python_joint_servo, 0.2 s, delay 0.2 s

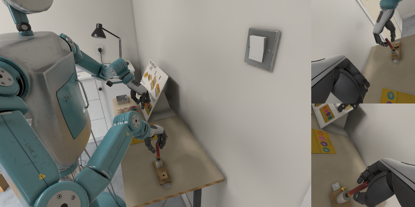R joints 39 39 -62 120 26 -63 32, 424 -81 850, 7 2 -100, 79 62 6, 20, tips 15 30 124, 24 64 125, 7 64 125. L joints 27 47 -40 138 34 -74 29, 386 140 923, 6 -5 -100, -82 56 -8, 0, tips 21 -44 80, 17 -48 124, 6 -44 74. Torso joints 323. Base. Camera 401 -644 1353, 6 88 -47, 99 -11 -8
right.servo_j([0.688, 0.673, -1.085, 2.086, 0.446, -1.103, 0.556])
right.gripper.move(0.020)
right.move_thumb(0.015, 0.030, 0.124)
right.move_index(0.024, 0.064, 0.125)
right.move_middle(0.007, 0.064, 0.125)
left.servo_j([0.473, 0.820, -0.699, 2.408, 0.593, -1.300, 0.499])
left.gripper.move(0.000)
left.move_thumb(0.021, -0.044, 0.080)
left.move_index(0.017, -0.048, 0.124)
left.move_middle(0.006, -0.044, 0.074)
torso.move(0.323)
base.move(0.000, 0.000, 0.000)

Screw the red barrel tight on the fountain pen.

right.servo_j([0.986, 0.721, -1.261, 1.789, 1.383, -0.876, -0.556])
right.move_thumb(0.015, 0.029, 0.124)
right.move_index(0.024, 0.065, 0.125)
left.servo_j([0.474, 0.819, -0.699, 2.407, 0.593, -1.301, 0.499])
left.move_index(0.017, -0.048, 0.125)
